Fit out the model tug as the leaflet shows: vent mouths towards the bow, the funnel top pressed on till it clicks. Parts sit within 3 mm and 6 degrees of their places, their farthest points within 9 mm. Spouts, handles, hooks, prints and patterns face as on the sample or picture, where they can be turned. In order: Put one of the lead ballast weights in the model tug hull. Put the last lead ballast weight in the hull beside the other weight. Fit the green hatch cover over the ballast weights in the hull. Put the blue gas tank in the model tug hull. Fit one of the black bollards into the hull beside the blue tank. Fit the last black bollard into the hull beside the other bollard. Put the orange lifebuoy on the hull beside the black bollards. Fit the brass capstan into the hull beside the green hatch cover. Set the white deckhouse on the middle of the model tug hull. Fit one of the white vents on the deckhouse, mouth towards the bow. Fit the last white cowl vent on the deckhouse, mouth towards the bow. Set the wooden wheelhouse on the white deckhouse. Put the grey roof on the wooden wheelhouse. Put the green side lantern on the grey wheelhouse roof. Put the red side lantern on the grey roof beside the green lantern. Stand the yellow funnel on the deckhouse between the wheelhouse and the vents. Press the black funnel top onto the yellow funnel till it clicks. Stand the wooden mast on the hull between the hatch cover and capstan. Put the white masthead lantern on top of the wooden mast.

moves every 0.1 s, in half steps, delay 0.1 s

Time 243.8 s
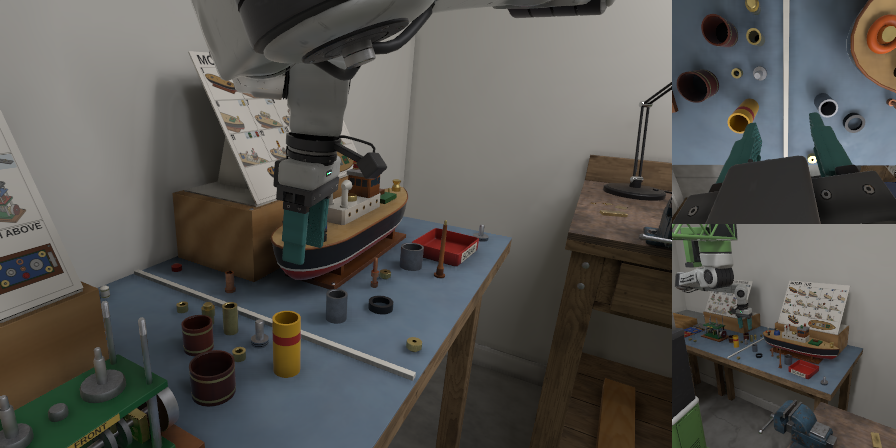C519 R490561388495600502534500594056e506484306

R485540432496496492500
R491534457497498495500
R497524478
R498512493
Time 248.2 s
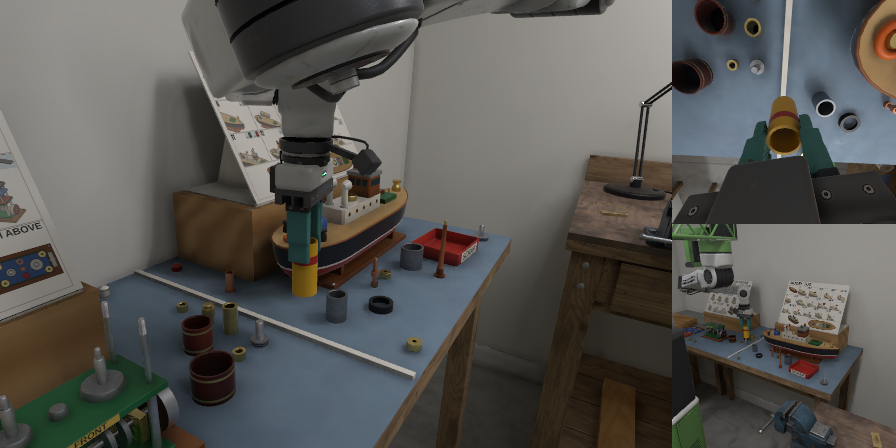C519 R493557400500600500527501596035e491488320

R522440594501494498500e425494599
R522440594501494498500e429488605
R522440594500496500500e436484611
R523442594500496500500e444482618
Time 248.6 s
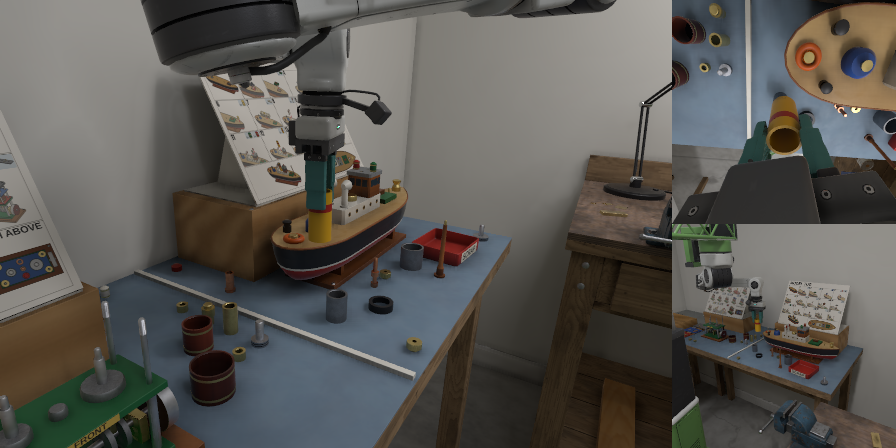C519 R497544419500600499524501597035e476486343

R523444594500496500500e453478621
R523448596502494501500e463474618
R523452601502494501500
R525456603500496500500
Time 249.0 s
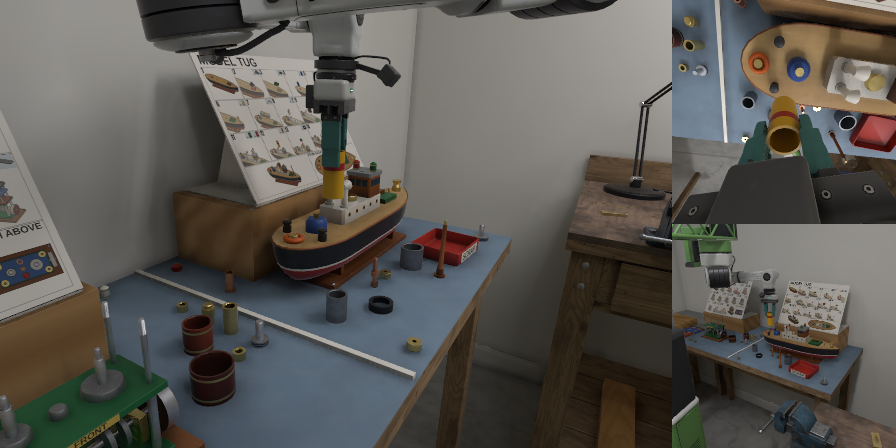C519 R502533440500600500520500598035e467481368

R525464603500496500500
R525478603502494501500e500484614
R523508596e508498602
R520538585500496500500e512516584
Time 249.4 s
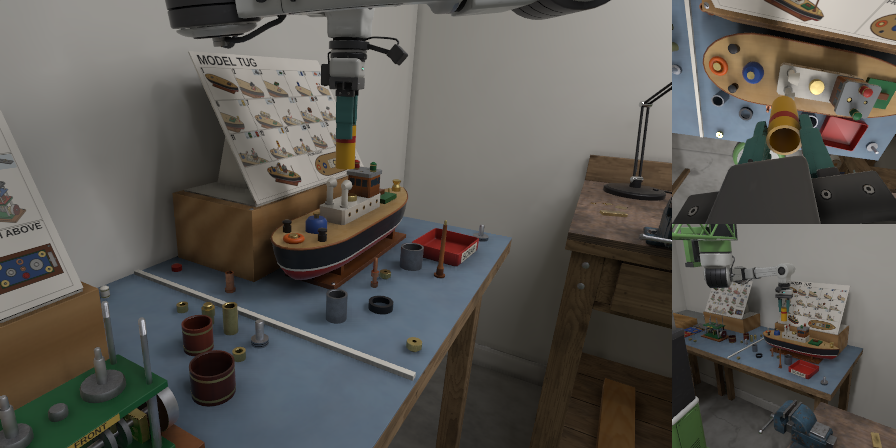C519 R507527461500600499517501599035e467478393

R513562555e513534551
R506568525e509538518
R502554507502500501500e504530499
R499534502e501516496
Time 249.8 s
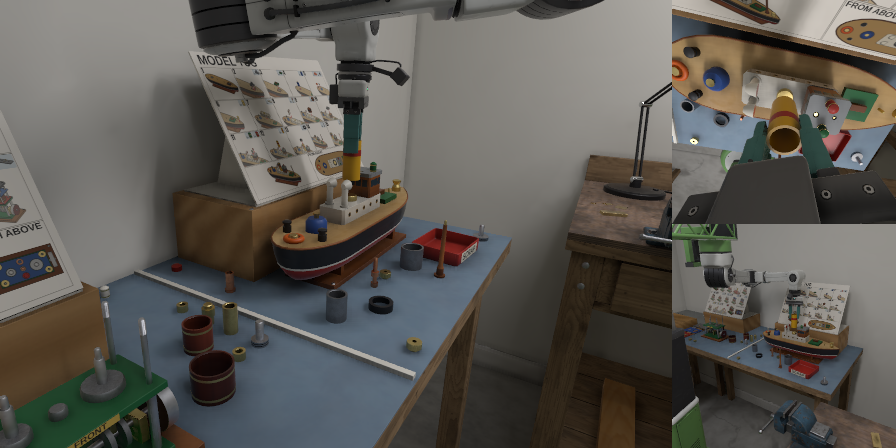C519 R510539471500600499515501599035e469485400

R500514500e499506496
R501504498
hold
hold
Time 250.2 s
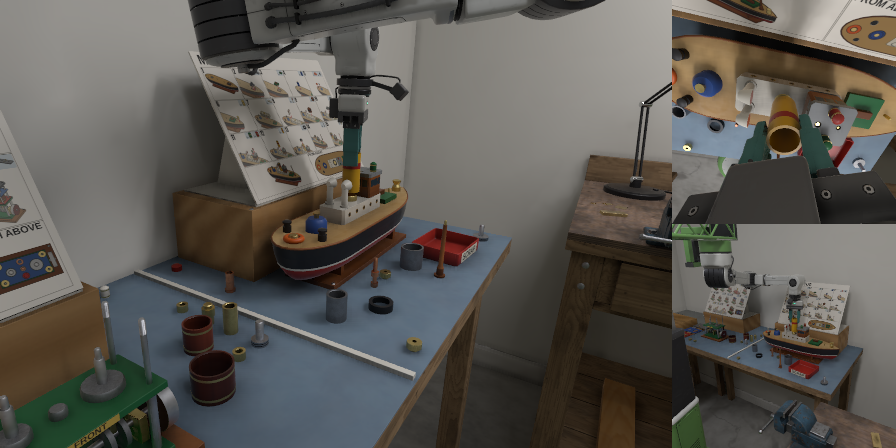C519 R510542472500600500515500599035e469486400

R499506497
R499512497
R499514497
R500512500
hold
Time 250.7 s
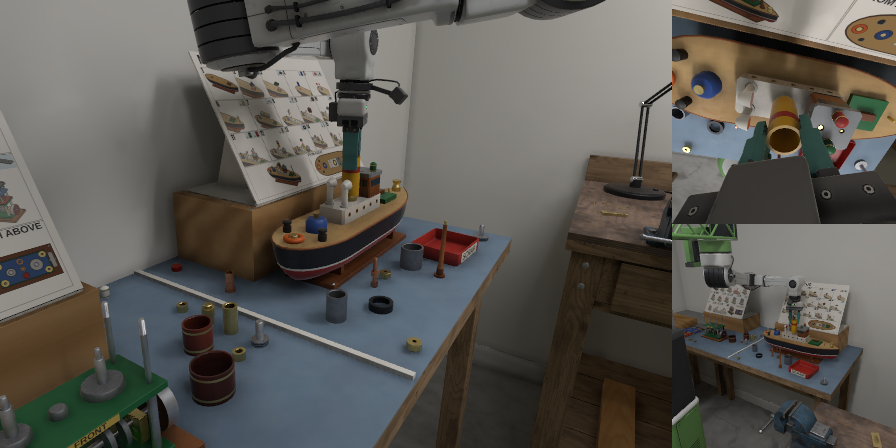C519 R509545471500600499515501599035e469487399

hold
hold
R500504500
R500510500
R500512500
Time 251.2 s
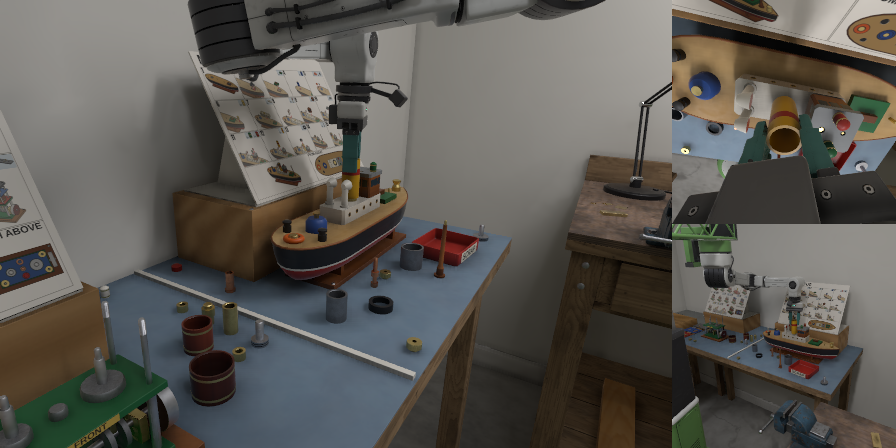C519 R510546471500600500515500599035e470488399

R500512500
R500510500
R500506500502500501513
hold
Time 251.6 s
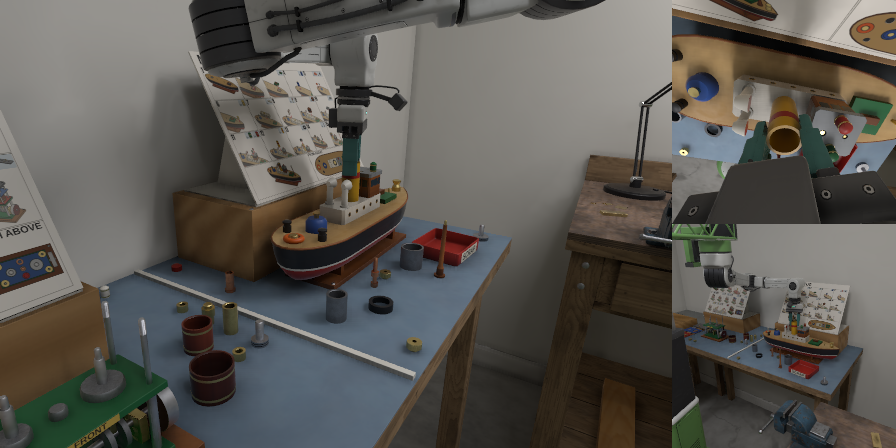C519 R510547471500600500515500599035e470489399

R500506500500500500500
hold
hold
hold
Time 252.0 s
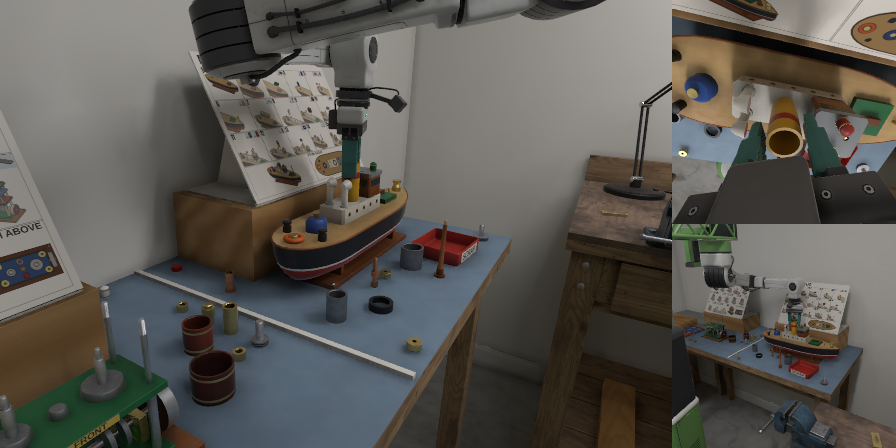C519 R509548471500600500515500599048e470489399

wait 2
R500490500
R501478498
R501460498
R503446491500502500514
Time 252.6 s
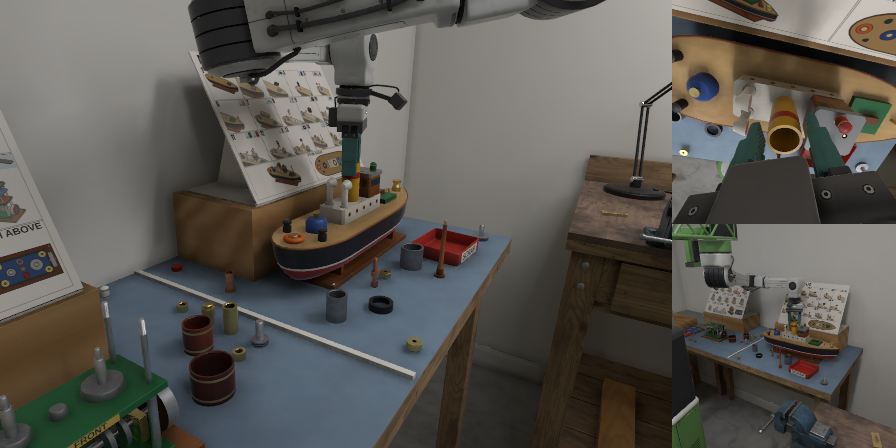C519 R510545471500600500515500599048e469487399

R509454459500504500500e490470473
R519474424500506500500
R523498404500508500500
R525516401500510500500
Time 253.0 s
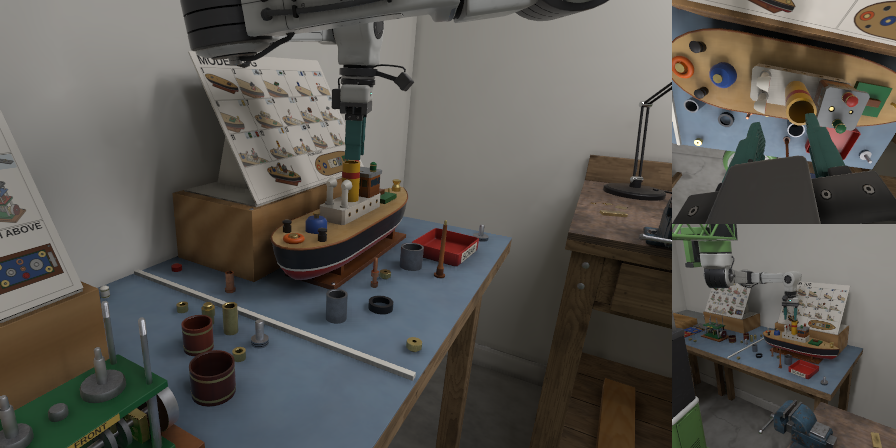C519 R512537460500600500519500598056e467484389

R525526401498510499500
R523528400498510499500e505514415
R524532403498508499500e508510414
R523542406500508500500
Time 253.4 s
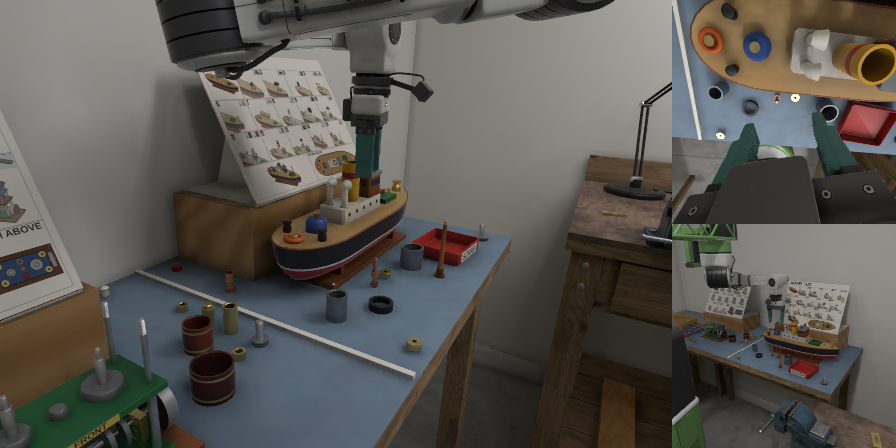C519 R517542439500600500525500597062e468487371

R521558418500508500500
R516574432500506500500
R513588449498504499500
R508596463498504499500e525538458
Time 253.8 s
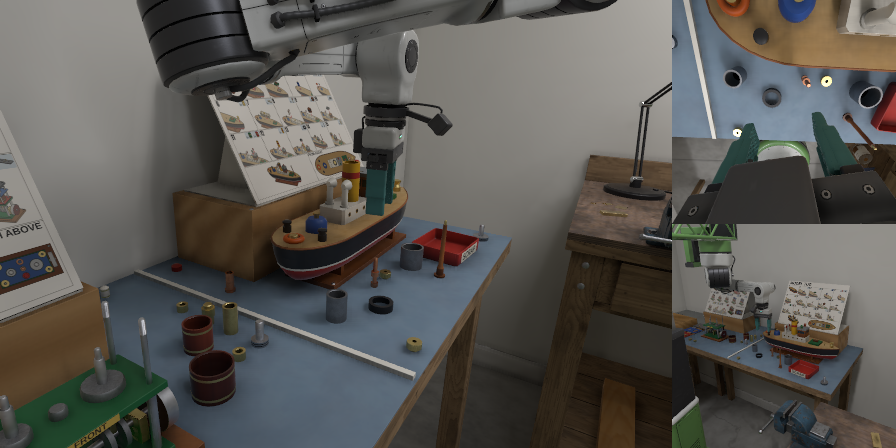C519 R521556423500600500530500595062e474495355

R506598475e522536472
R504596482500502500500e521536480
R503584491
R502568494
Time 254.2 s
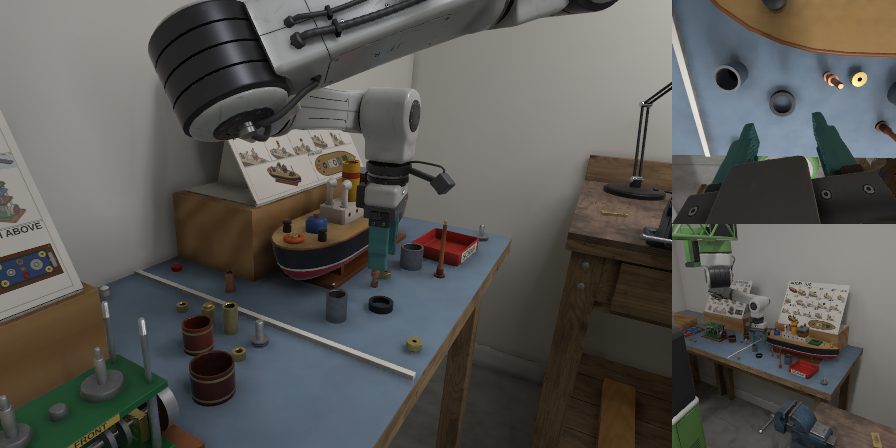C519 R522577418500600500532500595062e478503350

R501546498
R500530500
R500514500
hold
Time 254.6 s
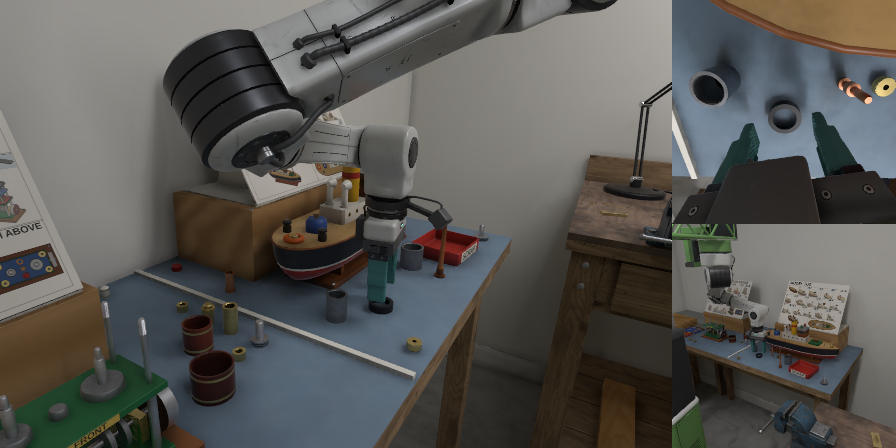C519 R522586418500600500532500595062e480507350

hold
R500504500
R500512500
R500522500
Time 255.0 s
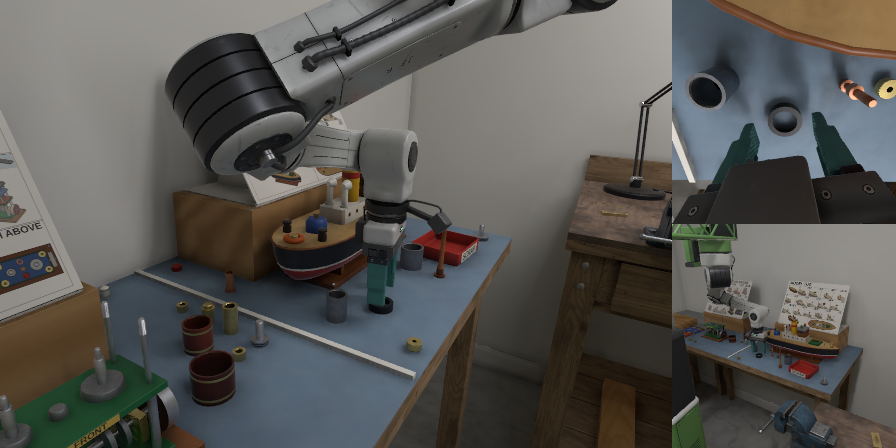C519 R522587418500600500532500595062e480507350

R500528500
R500524500
R502516501
hold
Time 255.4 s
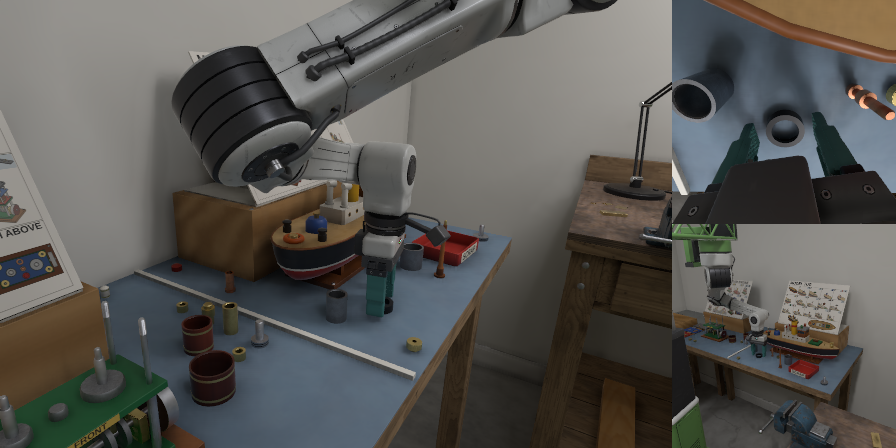C519 R522592418500600500532500595062e481510350

R500502500
hold
R500500500500500500460
R500498500500500500460
R500498500500500500460
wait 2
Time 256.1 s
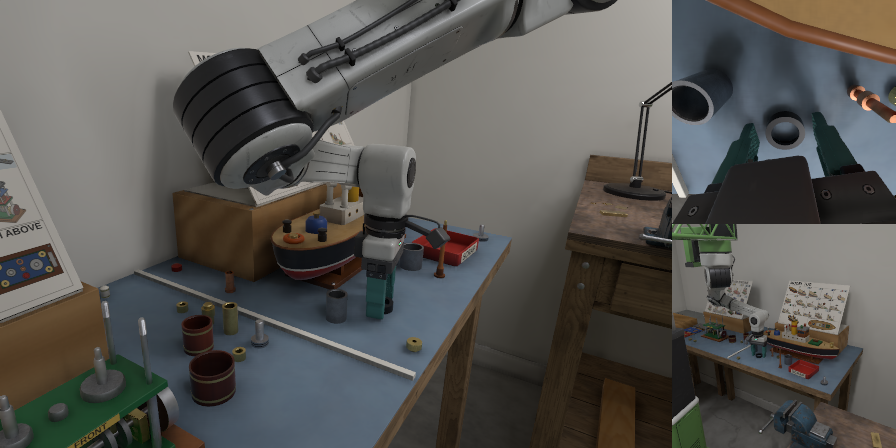C519 R522592418500600500532500595058e481510350

R502500501500500500460
R502500501500500500460
R500500500500500500490
R500500500500500500490
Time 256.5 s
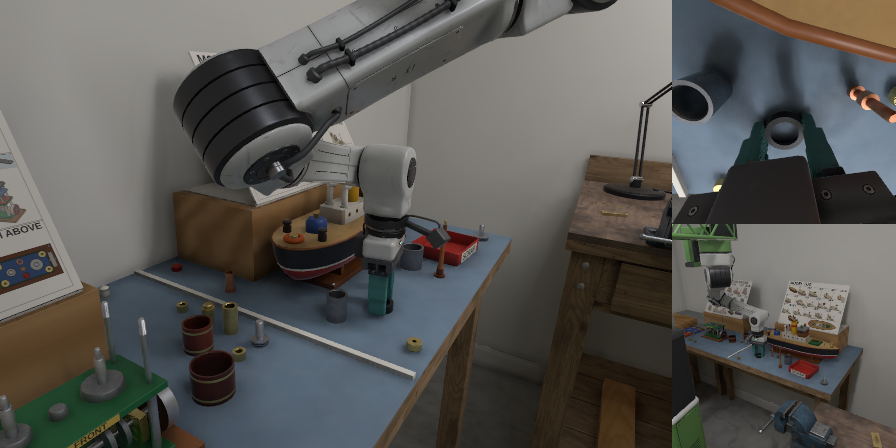C519 R522592418500600500532500595041e481510350

R500500500500500500490
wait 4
R500490500e494492504
R500476500
R500452500
R499430502
R500410506e480462508
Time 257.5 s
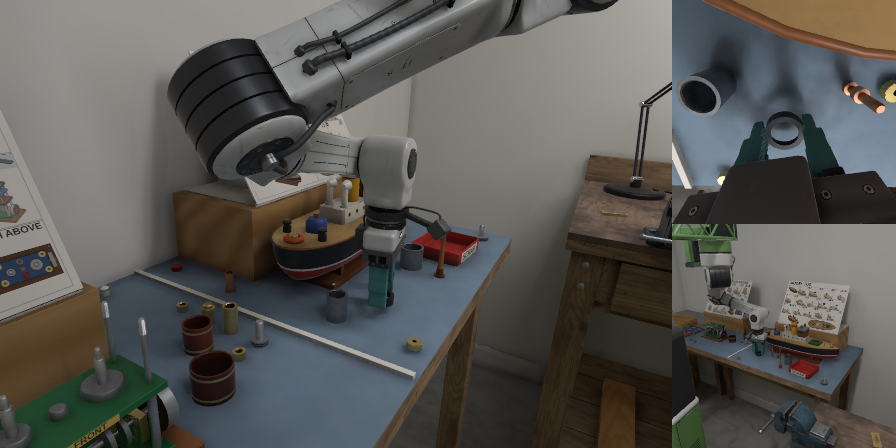C519 R522585418500600500532500595041e479505350

R498396512e475456517
R496390520e472452527
R492390529
R490396543
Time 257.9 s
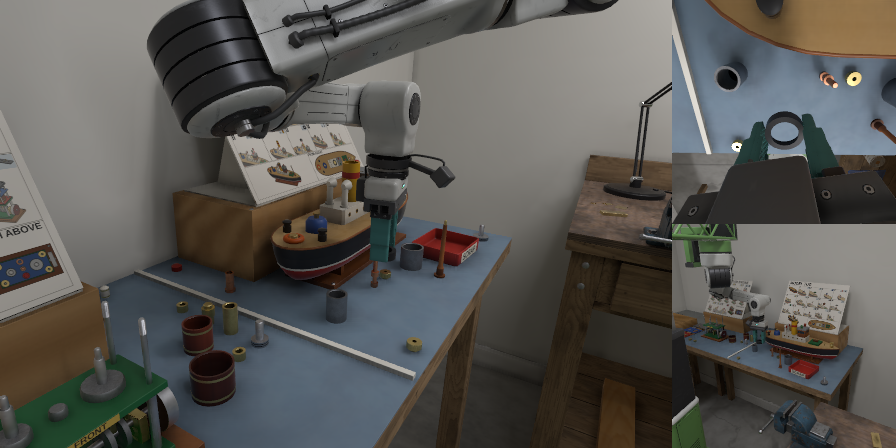C519 R521564421500600500532500595041e474496355

R487406559
R482424578e474464586
R479442594e478466598
R476456604e484472598
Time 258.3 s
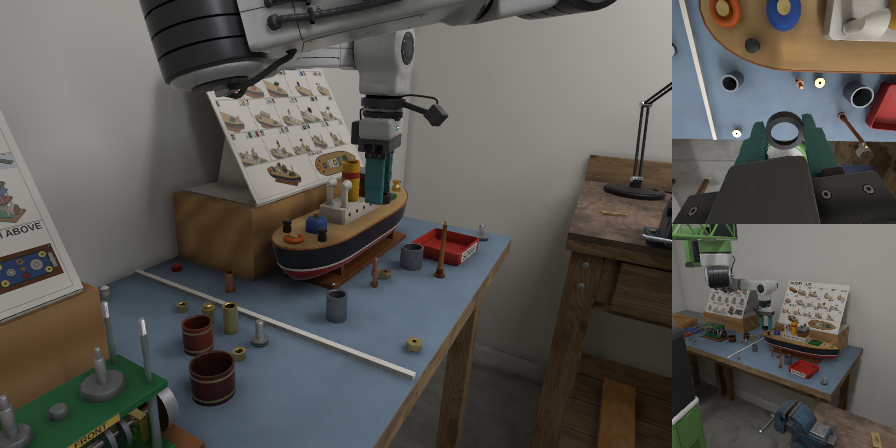C519 R518545434500600500532500595041e468488371

R475464608
R475468608
R475472606
R477482594
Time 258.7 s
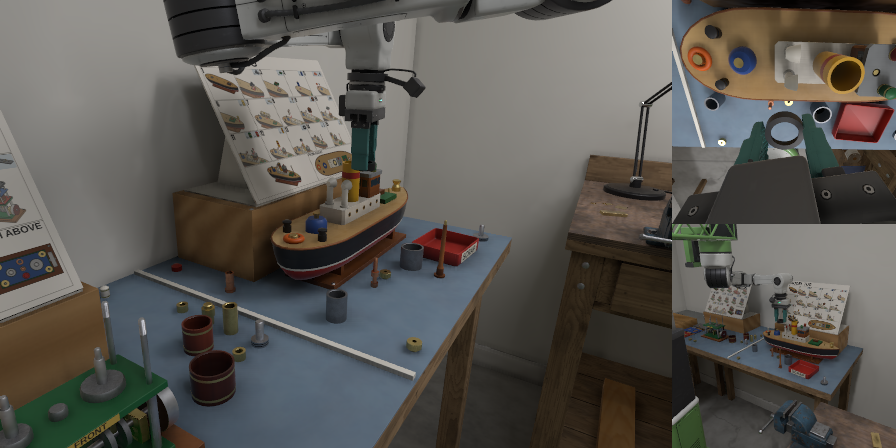C519 R513538457501600499532500595041e467484391

R480494578e507484561
R487506551e506494538
R494514525
R497512508
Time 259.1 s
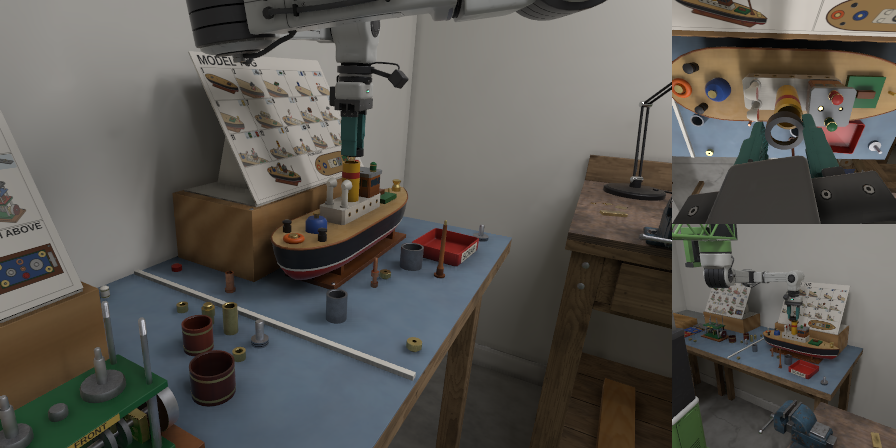C519 R510537471500600500532500595041e469483400

hold
hold
hold
R500504500499500502500
R501510498
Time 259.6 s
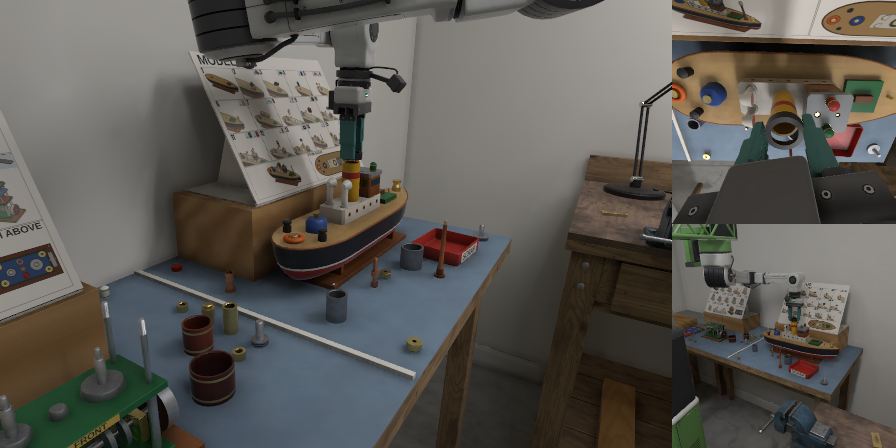C519 R509539471500600500532500595041e469484400

R501514498
R500512500
R500506500
hold
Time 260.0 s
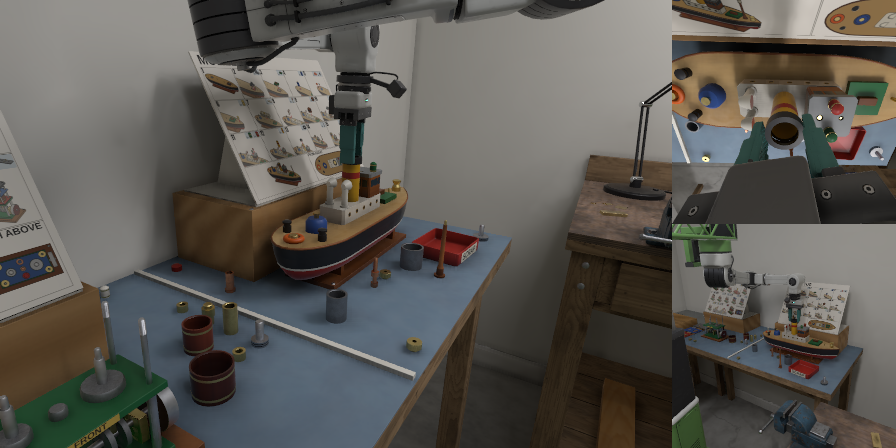C519 R509541471499600500532500595041e469485400

hold
R500506500
R500512500
R500516500
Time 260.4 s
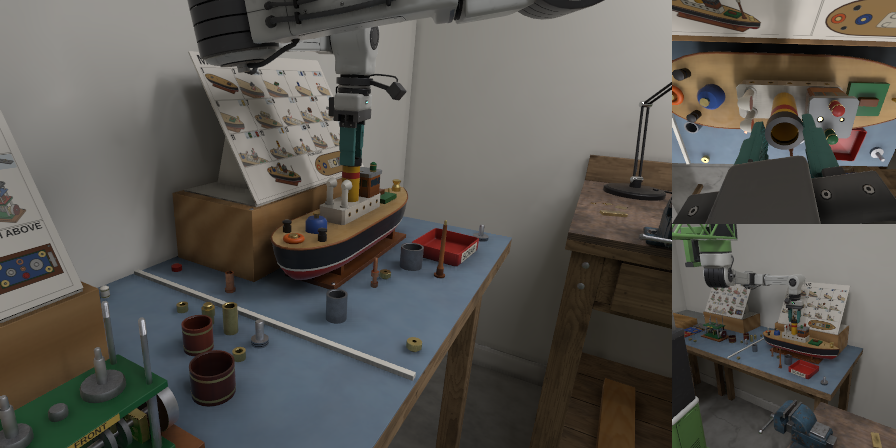C519 R509542471500600500532500595041e469486400

R500518500
R501524498
R500526500
R500528500
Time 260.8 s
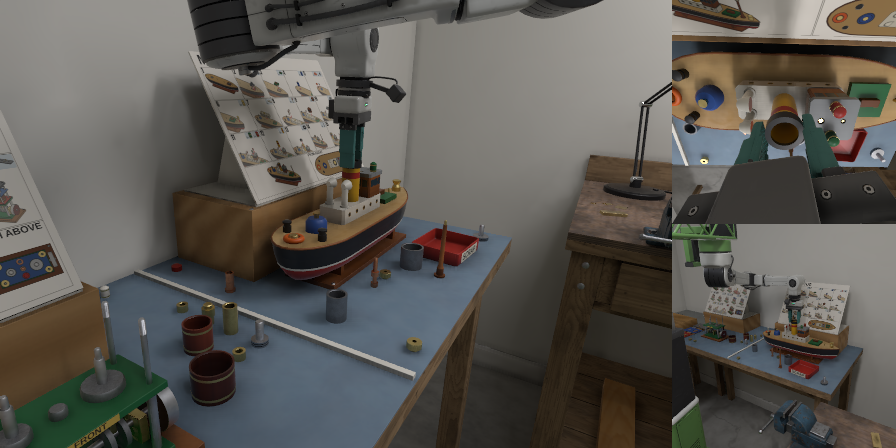C519 R509543471499600500533500595041e469487399

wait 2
R500514500
R500506500
R500500500
R500494500
R500492500
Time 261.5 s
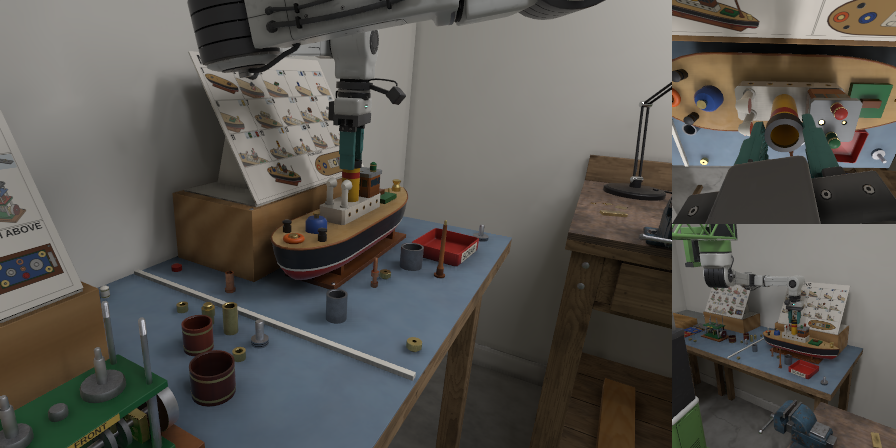C519 R509544471500600500532500595041e469487399

hold
hold
hold
R501502498
R500504500
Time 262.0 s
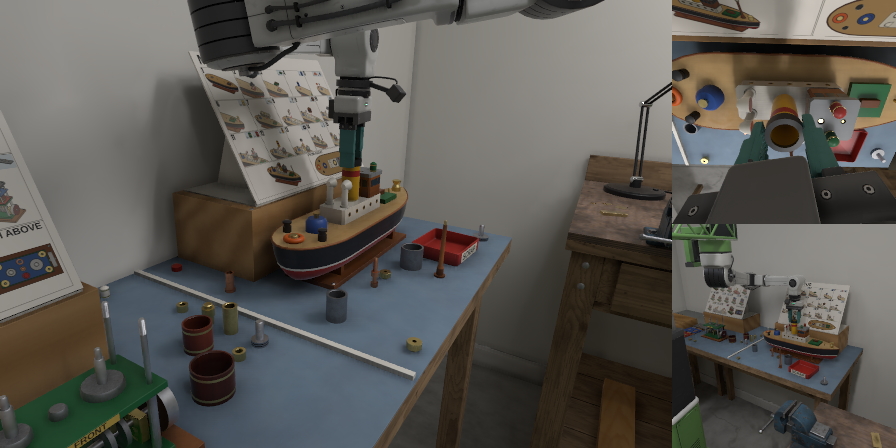C519 R509543471499600500532501595041e469487399

R502506501
R502506501
hold
R500502500500500500513
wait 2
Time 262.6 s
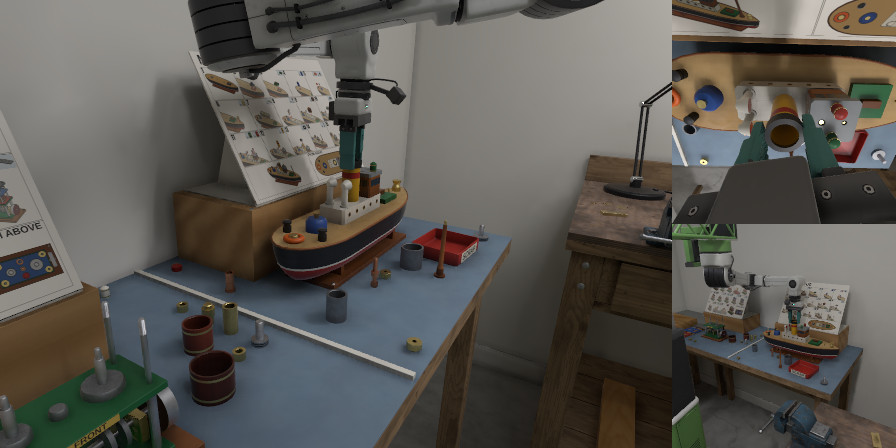C519 R509544471499600500532500595041e469487399

hold
hold
hold
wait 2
R501490498
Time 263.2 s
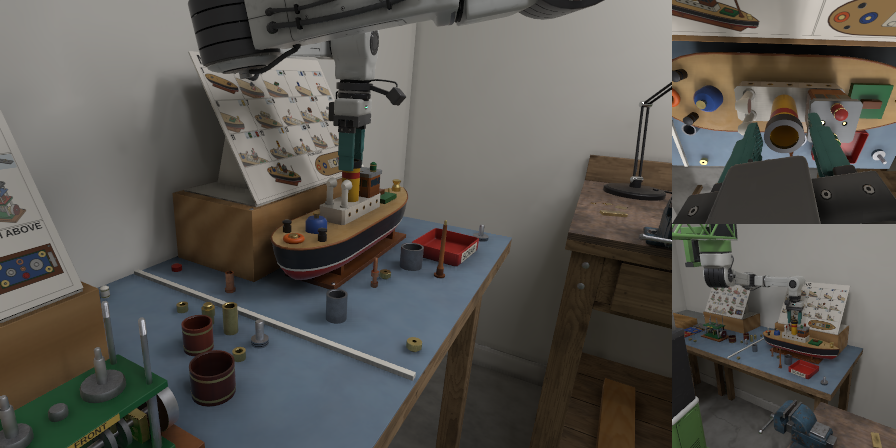C519 R509544471499600500532501595054e469487399

R503480499
R510466495
R525460489500500500477
R554478478
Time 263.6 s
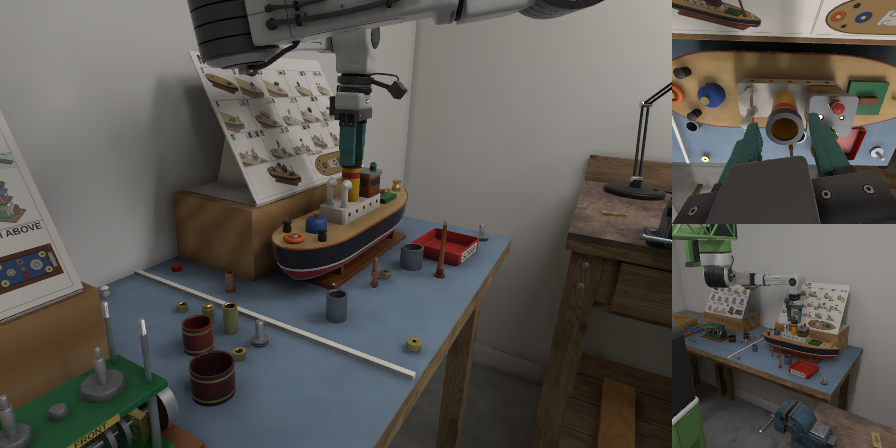C519 R511539471499600500532500595054e469485400

R578508467
R590530463501500498500e508528521
R591538461
R591542461
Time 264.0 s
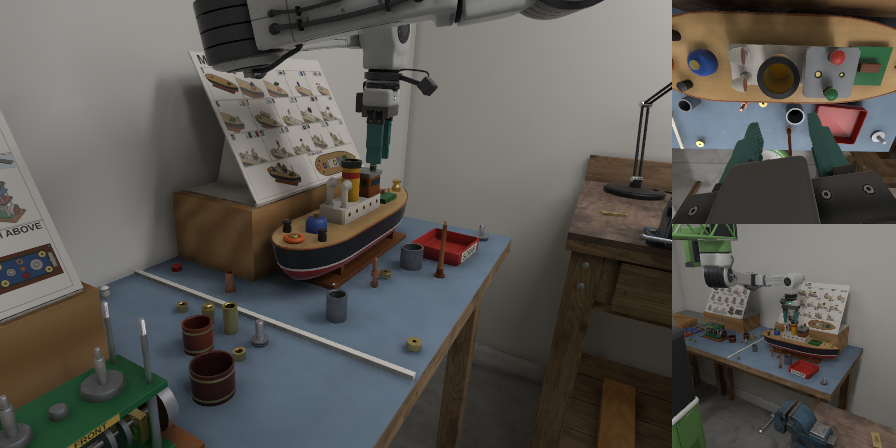C519 R527541464500600500532500595043e471490405

R590544463
R588546464
R582546464e528542541
R569546470e525538533
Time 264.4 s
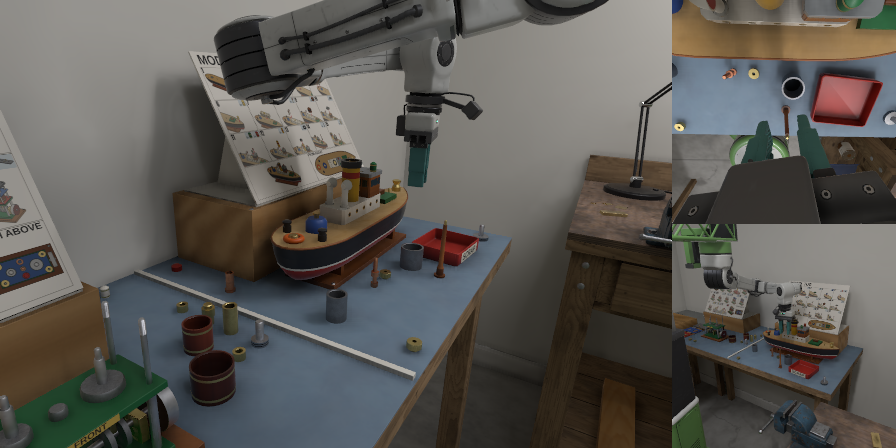C519 R545551456500600500532500595031e476499413

R552544477e523534525
R532534487
R515524494
R505512497
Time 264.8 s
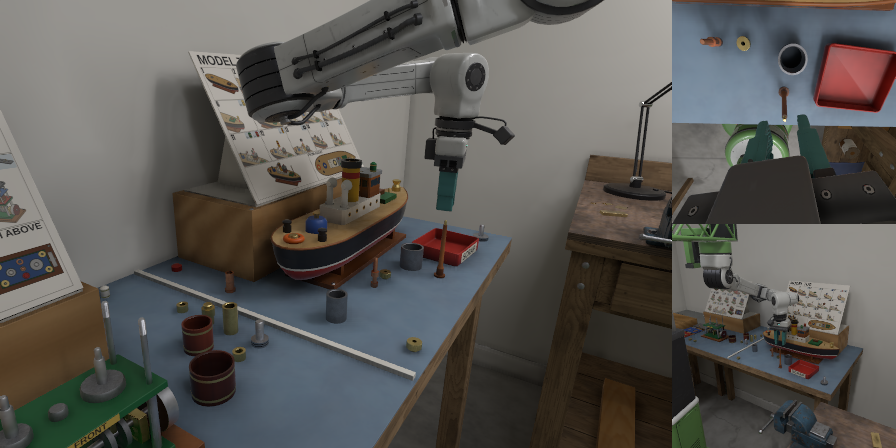C519 R555559452500600500532500595031e480505417

hold
hold
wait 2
R497506501
R497516501
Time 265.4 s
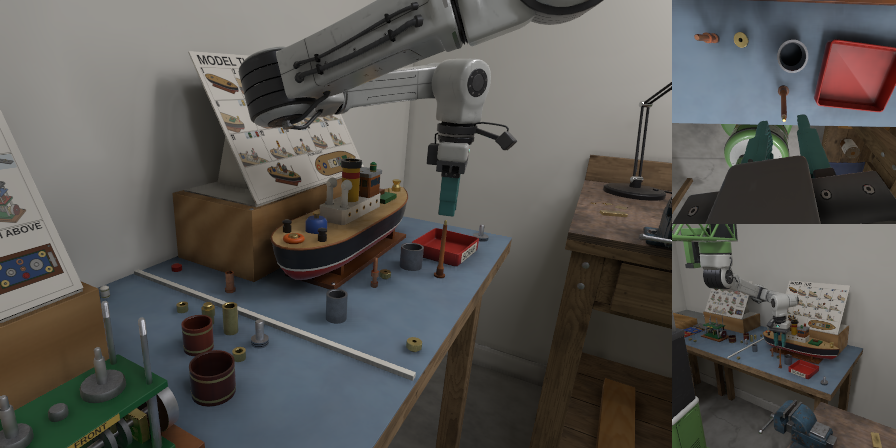C519 R555560452500600500532500595031e480505416

R498534499
R500548500
R500562500e506524487
R500568500e506524487
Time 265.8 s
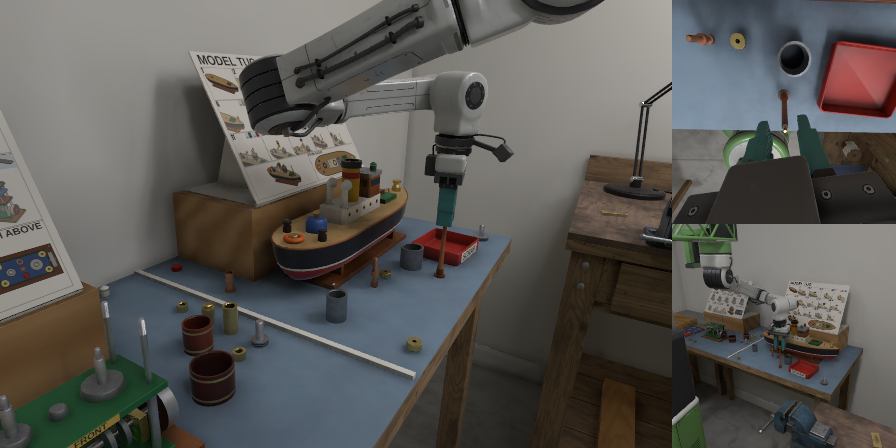C519 R555568452500600500532500595031e481509414

R500564500e508524488
R500552500e508520490
R500536500
R500522500
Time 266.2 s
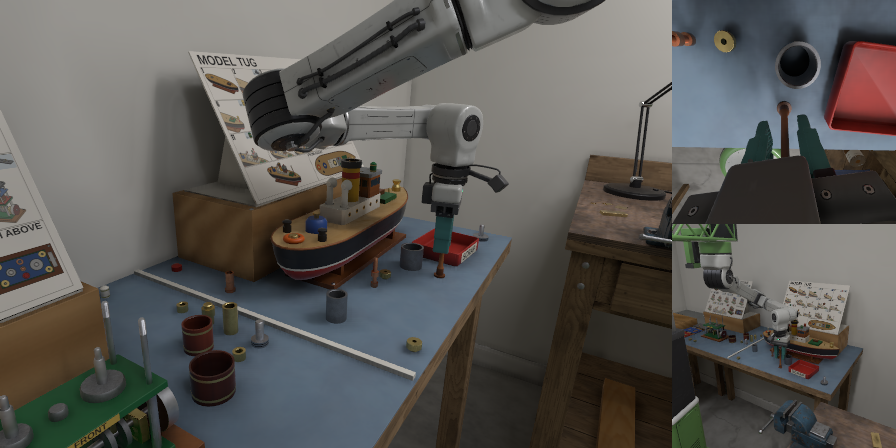C519 R555581452500600500532500595031e483514412

R500510500
hold
hold
R500498500500500500493
hold
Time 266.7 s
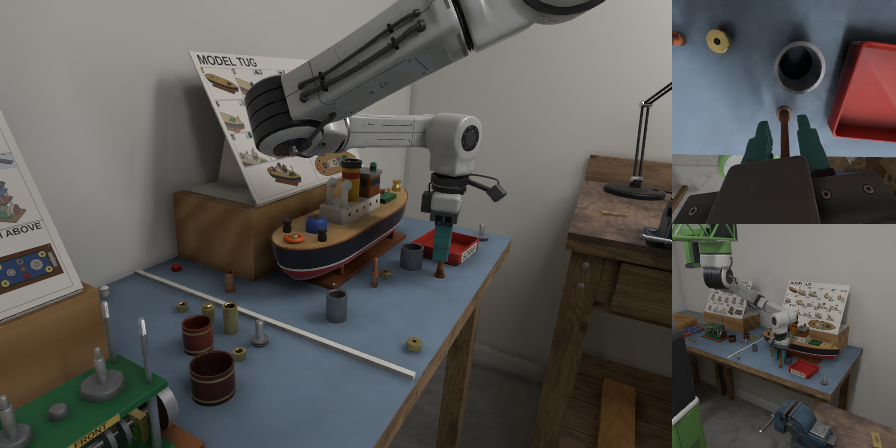C519 R555583452500600500532500595031e483514411

R500500500500500500493
hold
R503500499500500500493
hold
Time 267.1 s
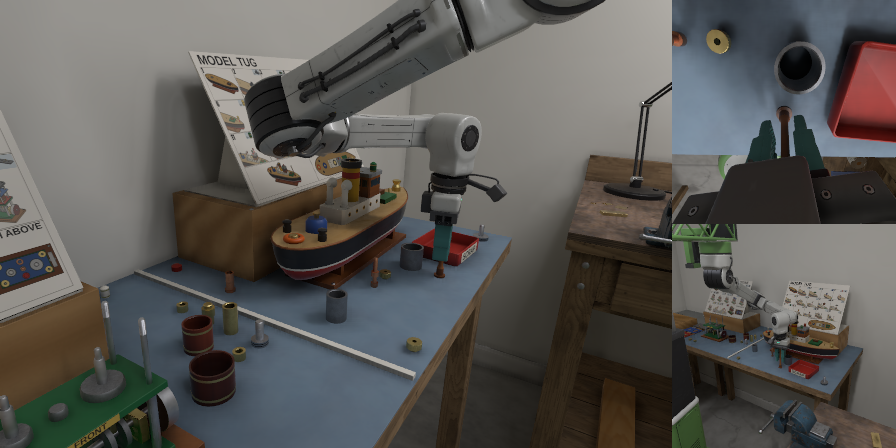C519 R555583452500600500532500595024e483514411

R500498500500500500493
hold
R500500500500500500493
hold
R500500500500500500493
hold
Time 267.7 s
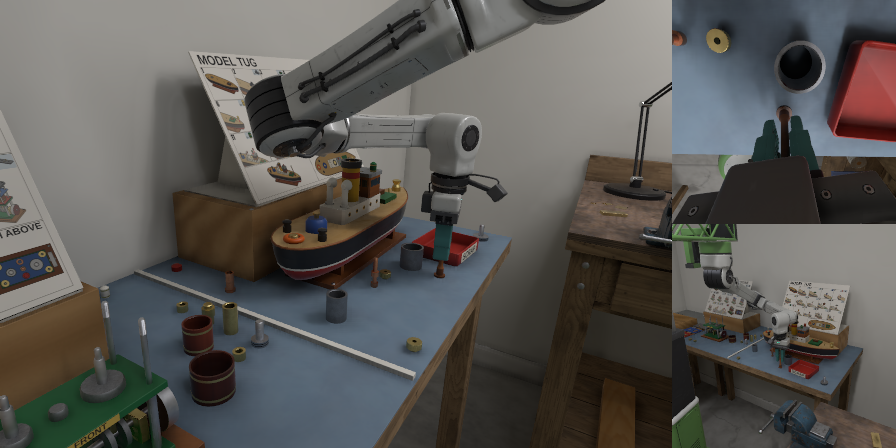C519 R555583452500600500532500595017e483514411

hold
hold
R500500500500500500495
hold
R500500500500500500496
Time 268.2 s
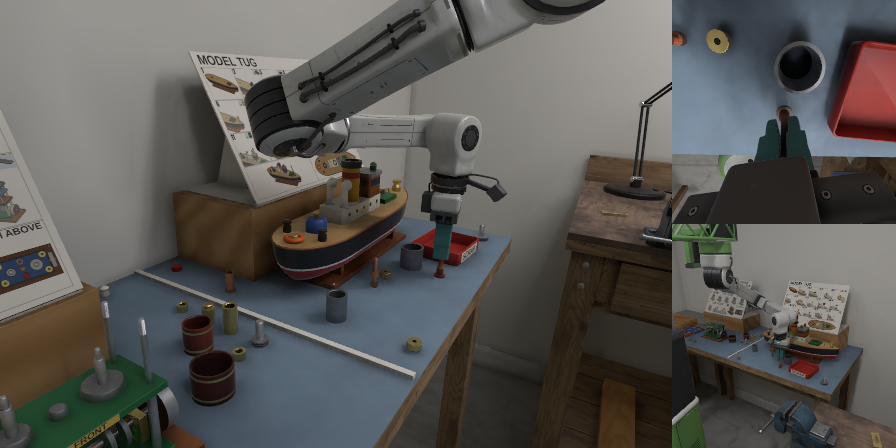C519 R555583452500600500532500595011e483514411

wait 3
R500490500
R500478500
R501460503
R498444506e492474516
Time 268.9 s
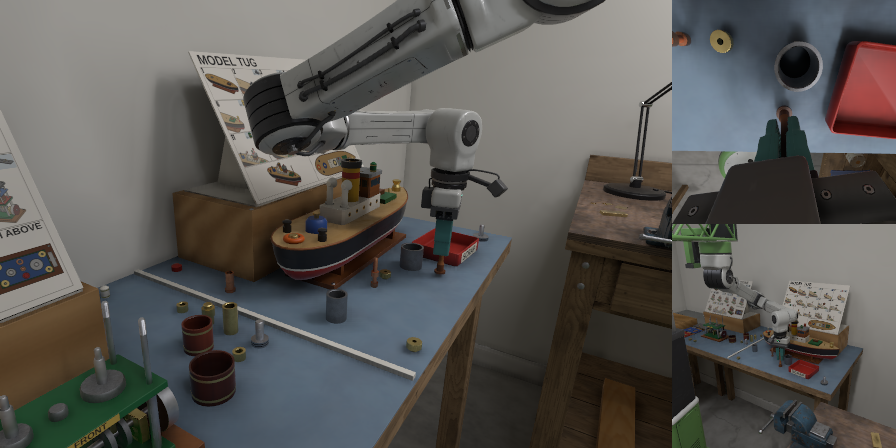C519 R555578452500600500532500595011e482513412

R493426521500498500500e490464524
R487418538500496500500e492460529
R482426559500494500500e497460535
R477440577500494500500e501462536
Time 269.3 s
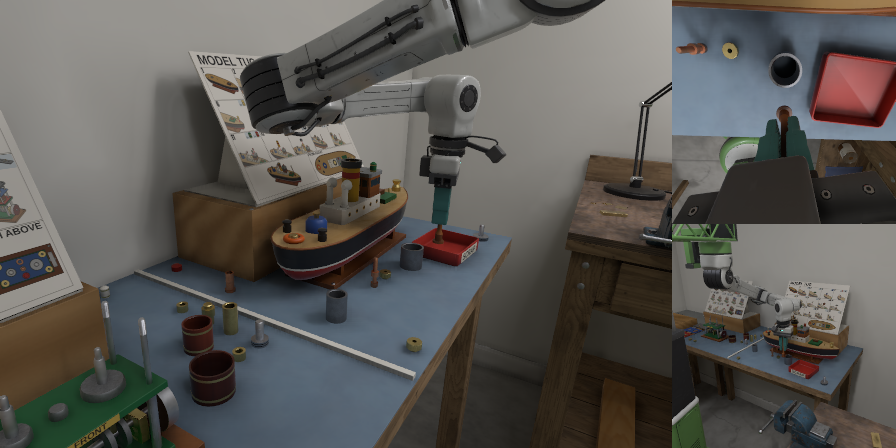C519 R552563460500600500530500596011e481505418

R473456588500494500500e506468538
R468468595500492500500e507472536
R470476597500492500500e512476540
R470476597500492500500e516478541
